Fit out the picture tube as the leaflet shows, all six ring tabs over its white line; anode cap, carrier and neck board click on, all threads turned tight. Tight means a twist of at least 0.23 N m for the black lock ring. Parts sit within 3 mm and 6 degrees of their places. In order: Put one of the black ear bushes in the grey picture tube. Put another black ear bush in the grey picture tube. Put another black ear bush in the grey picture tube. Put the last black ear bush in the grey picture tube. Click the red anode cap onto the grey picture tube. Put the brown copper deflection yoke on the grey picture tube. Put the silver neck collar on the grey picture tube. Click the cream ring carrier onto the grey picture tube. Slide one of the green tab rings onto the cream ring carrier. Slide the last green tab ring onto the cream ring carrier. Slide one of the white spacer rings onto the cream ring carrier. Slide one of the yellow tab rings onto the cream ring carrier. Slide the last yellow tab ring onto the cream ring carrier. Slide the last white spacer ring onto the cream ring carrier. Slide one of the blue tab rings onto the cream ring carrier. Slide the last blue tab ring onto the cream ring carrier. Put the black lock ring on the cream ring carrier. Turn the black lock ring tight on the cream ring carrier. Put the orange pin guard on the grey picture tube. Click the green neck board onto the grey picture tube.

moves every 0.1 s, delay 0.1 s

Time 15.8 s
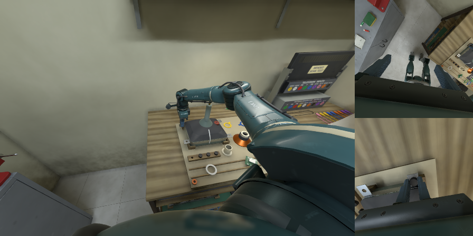C539 R506632396500600500482500598020e551549343 L396508300500600499582500557110e414479232 E466539

hold
hold
R500501500500500500511
hold
hold
hold
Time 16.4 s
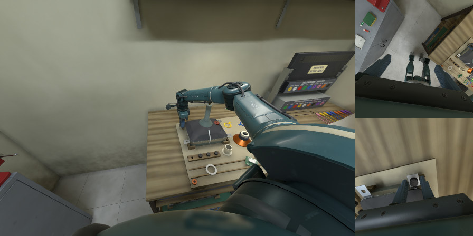C539 R506633396500600500482500598031e551549343 L396508300500600499582500557110e414479232 E466539

R499496499
R499490498
R500483490
R500479479
R501478466e530478496
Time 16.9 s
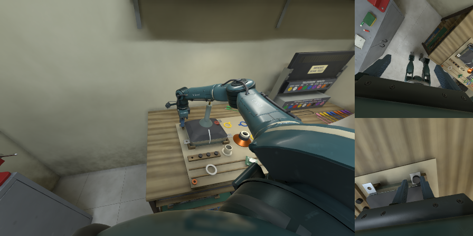C539 R506628393500600500482500598031e554546342 L396508300500600499582500557110e414479232 E466539

R503478456
R508482450500501500503
R513487448
R518494448
R522500450
